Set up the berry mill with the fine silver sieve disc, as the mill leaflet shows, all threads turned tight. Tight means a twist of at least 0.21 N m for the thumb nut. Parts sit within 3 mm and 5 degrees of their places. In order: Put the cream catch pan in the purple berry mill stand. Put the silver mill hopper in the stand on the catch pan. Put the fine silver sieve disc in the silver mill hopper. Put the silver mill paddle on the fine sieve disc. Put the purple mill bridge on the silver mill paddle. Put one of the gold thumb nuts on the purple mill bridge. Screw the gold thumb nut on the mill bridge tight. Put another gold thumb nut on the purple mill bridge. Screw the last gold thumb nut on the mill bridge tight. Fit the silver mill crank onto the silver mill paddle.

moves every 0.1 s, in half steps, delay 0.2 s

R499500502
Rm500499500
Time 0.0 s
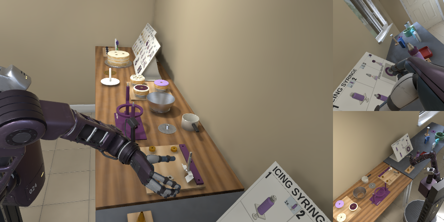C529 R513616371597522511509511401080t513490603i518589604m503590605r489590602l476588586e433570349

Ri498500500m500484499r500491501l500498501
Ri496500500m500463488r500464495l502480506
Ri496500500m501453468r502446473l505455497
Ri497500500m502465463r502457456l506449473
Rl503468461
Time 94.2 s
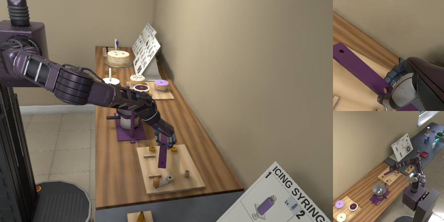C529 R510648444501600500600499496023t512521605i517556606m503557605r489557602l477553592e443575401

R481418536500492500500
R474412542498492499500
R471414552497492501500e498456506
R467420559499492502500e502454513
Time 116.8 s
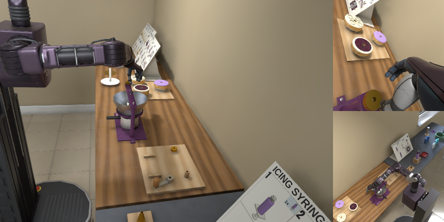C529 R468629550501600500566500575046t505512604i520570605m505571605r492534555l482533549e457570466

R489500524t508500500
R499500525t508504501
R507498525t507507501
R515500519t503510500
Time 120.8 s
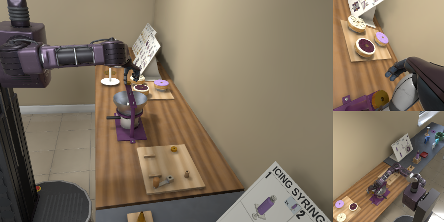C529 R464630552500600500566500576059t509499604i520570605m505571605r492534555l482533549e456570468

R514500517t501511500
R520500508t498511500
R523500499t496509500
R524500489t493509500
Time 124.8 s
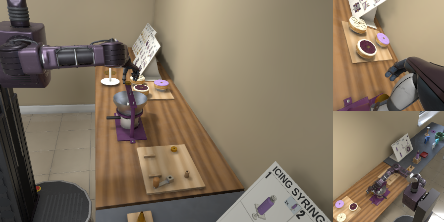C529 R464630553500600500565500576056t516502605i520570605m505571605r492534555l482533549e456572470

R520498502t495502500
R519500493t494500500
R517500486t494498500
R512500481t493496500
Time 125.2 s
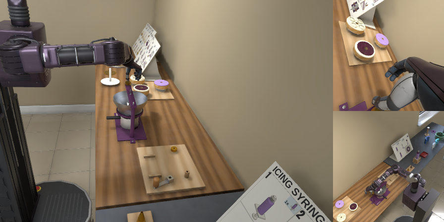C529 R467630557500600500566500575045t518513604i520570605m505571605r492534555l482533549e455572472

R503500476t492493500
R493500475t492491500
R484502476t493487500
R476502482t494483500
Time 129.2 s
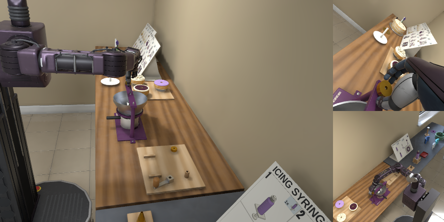C529 R462631547500600501488499599031t513517605i520561605m505561605r492534555l482533550e458577459

Rt500499499i500496500m500496500
Rt500499500i500495500m500495500
Ri500494500m500495500
Rt500501500i500499500m500499500
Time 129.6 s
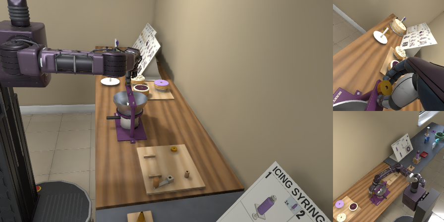C529 R462631547500600501488499599026t512518604i520557606m505557605r492534555l482533550e458577459

Rt501513497i499495498m500495497r500500499l500500499
Rt502523493i499490496m500491495r500500497l500500498
Rt503528490i498487495m500488494
R497498501500504500500t503526491i498487495l501500498
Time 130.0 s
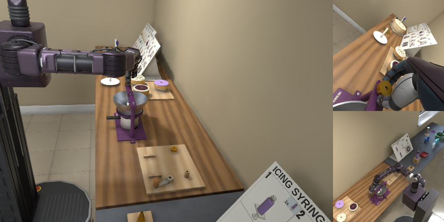C529 R462631548500600501488499599024t512518604i520555606m505555605r492534555l482533550e458577459

R496498501500514500500t503518495i498489497m499490497r500500498l501500498
R496498501501522498500r500500498
R497498501501526498500i499490497r500500498l500500498
R497500501500528500500t505519495r500500498l500500498e498470506
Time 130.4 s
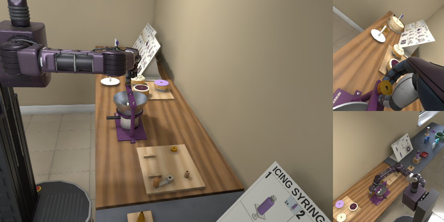C529 R462631547500600501492499600021t511520604i520555605m506555605r492534552l483533547e458576459

R497498501498528499500r500500498
R497498501498528499500r500500498l500500498
R499500502500528500500t506522493i498489496m500489495r500501498
R499498502500528500500t508525492i497488496m500488494l500501499
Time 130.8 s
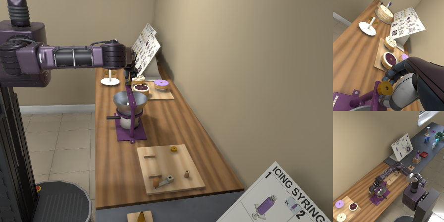C529 R462631547501600500515500599021t510520604i521554605m505554605r492534550l482533545e458570460

R499498502500530500500t509527491i497488496m500487494
R499498502500530500500r499501499
R499498502500528500500t510527490l500501499
R499500502500528500500
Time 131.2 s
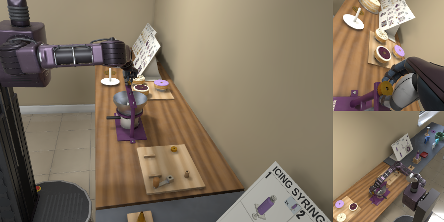C529 R462631548501600500535500594020t509521604i521553605m505554605r492535548l482534543e458568461

R499500502500530500500
R499498502500530500500
R501498503500528500500t512527490i497488496m499486494r500501499
R501500503500526500500
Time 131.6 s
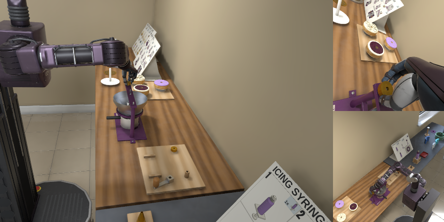C529 R462631548500600500554500584020t508521604i521553605m505554605r491535547l482535543e457569463

R501500503500516500500
Rt514528490
R502498501
hold
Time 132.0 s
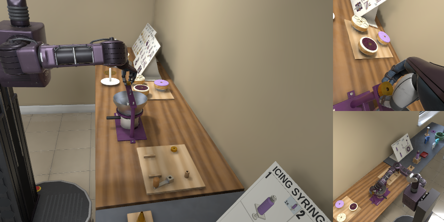C529 R462631548500600500565500576020t508520604i520552605m505554605r491536547l482535542e457569465

Rt510521494i498492497m500490496
Rt502506499i499498499m500497499
Rt499499500i500501500m500501500
Rt499497500i500503500m499503500
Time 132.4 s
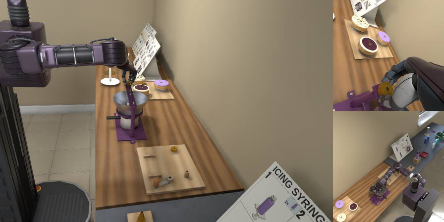C529 R462631548500600500565500576021t509520604i520552605m505554605r491536547l482535542e457569465

Rt500496500i500506500m500506500
R497500501t502494500i500511500m500509500r500500501l500499501
Rt503496500i500508500r500498505l500498504
Rt503499500r500499504l500499503
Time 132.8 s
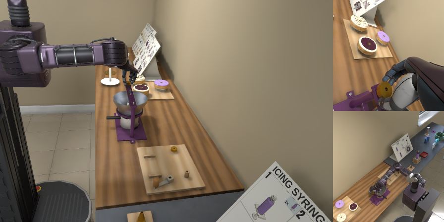C529 R462631548500600500565500576030t508515604i520557605m505559605r491536547l482535542e457569465

Rt502502500r500499506l501499505
Rr500499504
R496500499498490499500t501501500r500499504l500500503
R494500498498452499500r500500502e503492482
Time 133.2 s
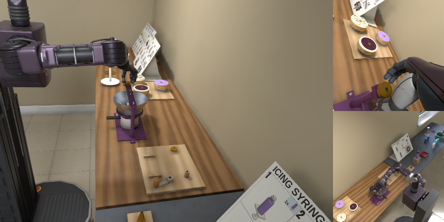C529 R462631548500600500565500576037t512514604i520564605m505564605r492534552l482533547e457569465

R495500496500416500500r500500501l500500501e503478471
R499500497500410500500
R502498501502420501500
R501498504502430501500t500505500i500496500m500495500e510560488
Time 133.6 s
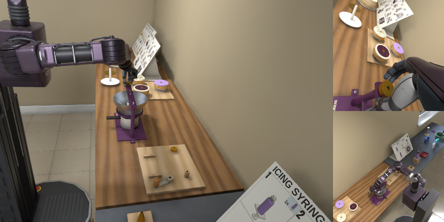C529 R461631547501600499529501596037t513514604i520564605m505564605r492534555l482533549e457567462

R499498502502456501500
R498500499502482501500t500505500i500496500m500495500
Rt500504500i500496500m500495500
Rt500504500i500496500m500495500
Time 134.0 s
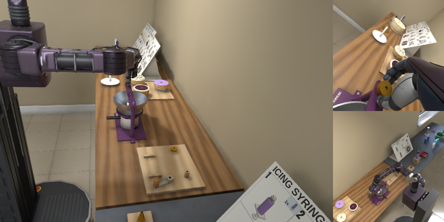C529 R462631547500600500488500599029t513518604i520560605m505560605r492534555l482533550e458575460

Rt500499500i500496500m500495500
Ri500496500m500499500
Rt500501499i499500500m500499499
Rt501513497i499497499m500495498r500500499
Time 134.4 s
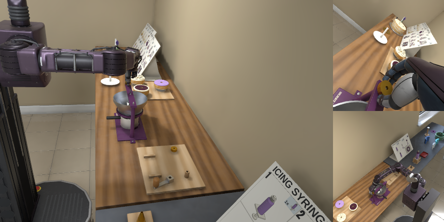C529 R462631547500600501488499599025t512519605i520556605m505556606r492534555l482533550e458576460

Rt502523494i498492497m500490496r500500497l501500498
R497498501501502498500t502521494i499491497
R497498503500512500500m500490496
R497498503500522500500r500500498l500500498
R497498503500526500500r500500498
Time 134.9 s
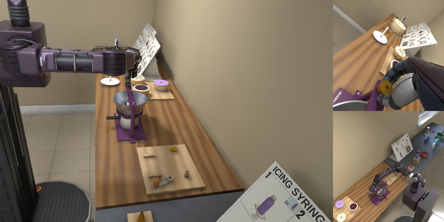C529 R462631547500600501488499599021t513521604i520555605m505555605r492534553l482533548e458576460

R497498501500528500500t503521494i498491498m499490496r500500498l500500498
R499498502500528500500r500500498l501501498
R499498502498528499500t506524492i498491497m499488495r500500498
R499500502500528500500t508526490i498489496m499487494r500501498l500501498
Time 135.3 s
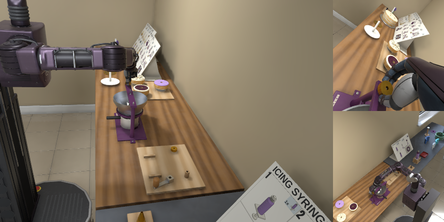C529 R461631547500600501507499600021t509521604i520554605m506555605r492534551l482533546e458571459

R499500502500528500500t510527490m499486494r500501498
R499498502500528500500
R499498504500530500500t511527490i498489496r500501499l500501499
R497498503500530500500
